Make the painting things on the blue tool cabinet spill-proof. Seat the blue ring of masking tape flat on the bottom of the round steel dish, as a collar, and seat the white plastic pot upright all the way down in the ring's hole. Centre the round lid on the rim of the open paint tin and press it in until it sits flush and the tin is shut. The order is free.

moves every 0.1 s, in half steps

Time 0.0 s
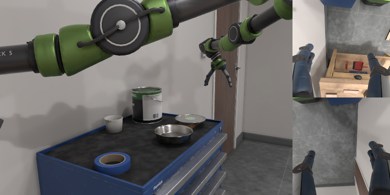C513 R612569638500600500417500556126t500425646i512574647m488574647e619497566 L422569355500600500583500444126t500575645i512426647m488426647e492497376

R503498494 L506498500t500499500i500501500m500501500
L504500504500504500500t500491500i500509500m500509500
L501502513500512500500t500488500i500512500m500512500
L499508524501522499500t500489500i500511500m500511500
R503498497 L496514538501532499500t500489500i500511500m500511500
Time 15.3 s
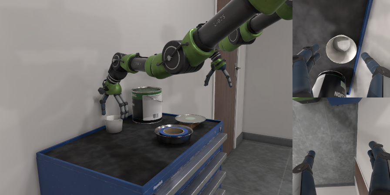C513 R612569639500600500417500556126t500425646i512574647m488574647e619497566 L467581532500600500419500558102t500559646i512441647m488441647e533516452

L503532494
L501524496
L501518496
hold
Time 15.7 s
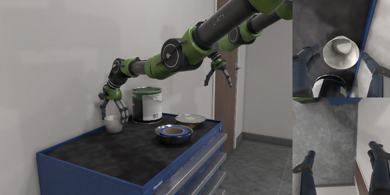C513 R612569639500600500417500556126t500425646i512574647m488574647e619497565 L467586532500600500419500558102t500559646i512441647m488441647e532514453

L503504494
hold
hold
hold
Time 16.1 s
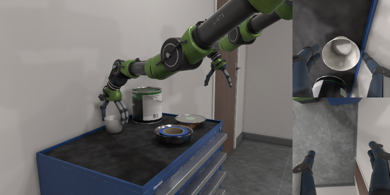C513 R612569639500600500417500556126t500425646i512574647m488574647e619498565 L467587532500600500419500558102t500559646i512441647m488441647e532514453

hold
L504496493
hold
hold
L503496494
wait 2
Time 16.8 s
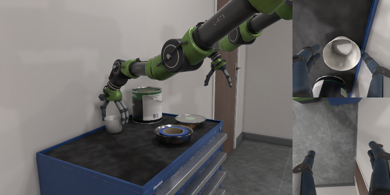C513 R612569639500600500417500556126t500425646i512574647m488574647e619497565 L467587532500600500419500558102t500559646i512441647m488441647e532515452

Lt500493500i500508500m500508500
Lt500490500i500512500m500511500
Lt500490500i500512500m500511500
Lt500490500i500512500m500511500
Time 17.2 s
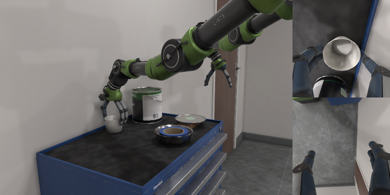C513 R612569639500600500417500556126t500425646i512574647m488574647e619497565 L467587532500600500419500558084t500551646i512451647m488450647e532515452

Lt500490500i500511500m500511500
Lt500490500i500505500m500505500
Lt500501500i500501500m500500499
Lt500498500i500503500m500502500
Lt500495499i500506500m500506500
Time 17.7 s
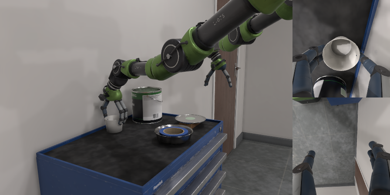C513 R612569639500600500417500556126t500425646i512574647m488574647e619497565 L467587532500600500419500558073t500546646i512456647m488456646e532515452

Lm500505500
L503492494t500493499i500506500m500505500
L503482494m500506500
L510472490
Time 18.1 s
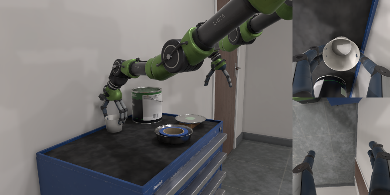C513 R612569639500600500417500556126t500425646i512574647m488574647e619497565 L467586532500600500419500558071t500545645i512457647m488457647e532515452

L523460483i500506500
L545454471
L569450459t500493500i500506500m500506500
L592452444
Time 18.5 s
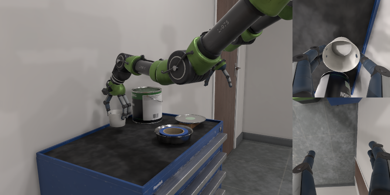C513 R612569639500600499417500556126t500425646i512574647m488574647e619497566 L471580530500600500419500558070t500545645i512458647m488457647e538525447

L610458434
L620464430
L624470426
L627476426
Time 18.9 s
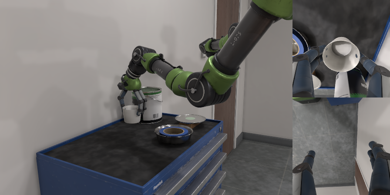C513 R612569639500600499417500556126t500425646i512574647m488574647e619497566 L491573518499600501419499558069t500544645i512459647m488458647e550540436

L627482426
L627488426
L627492426
L621500429
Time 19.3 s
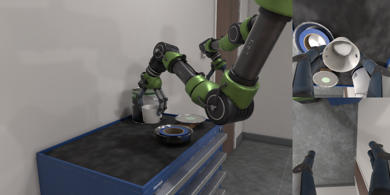C513 R612569639500600499417500556126t500425646i512574647m488574647e619497566 L511571506499600501419499558069t500544645i512459647m488458647e561549424

L608506436
L589512447500500500500
L566516461
L542514474
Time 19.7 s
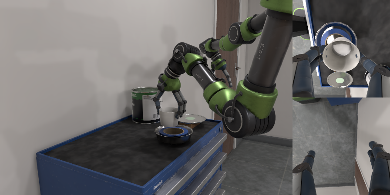C513 R612569638500600500417500556126t500425646i512574647m488574647e619497566 L525572498499600501419499558069t500544645i512459647m488458647e569554414

L523508486
hold
L504500496
hold
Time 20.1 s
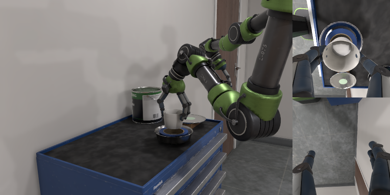C513 R612569638500600500417500556126t500425646i512574647m488574647e619497566 L529573496499600501419499558069t500544645i512459647m488458647e571555412

hold
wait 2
L499500499
hold
hold
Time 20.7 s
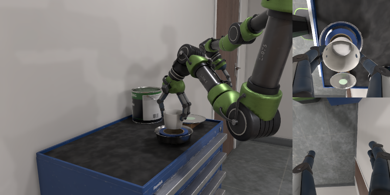C513 R612569638500600500417500556126t500425646i512574647m488574647e619497566 L529573496499600500419499558069t500544645i512459647m488458647e571555412

hold
hold
L500510494
L500520492500500497500
L499528490
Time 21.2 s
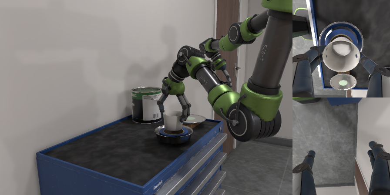C513 R612569639500600500417500556126t500425646i512574647m488574647e619497566 L529575496500600500419500558069t500544645i512459647m488458647e571555411

L500530492
L500530494
L501530496
L501526499
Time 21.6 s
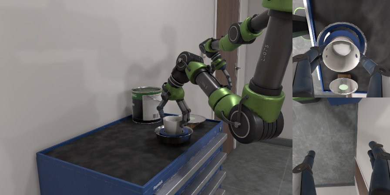C513 R612569638500600500417500556126t500425646i512574647m488574647e619497566 L529580495501600500419501558069t500544645i512459647m488458647e571556409

L501524499
L500518497
L501516496
hold
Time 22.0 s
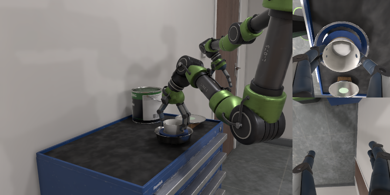C513 R612569639500600500417500556126t500425646i512574647m488574647e619497566 L529584495501600500419501558069t500544645i512459647m488458647e572556408

hold
L500500497
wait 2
R496498493500492500500 Lt500497500i500503500m500503500
R487502493499484501500 Lt500501500i500501500m500501500
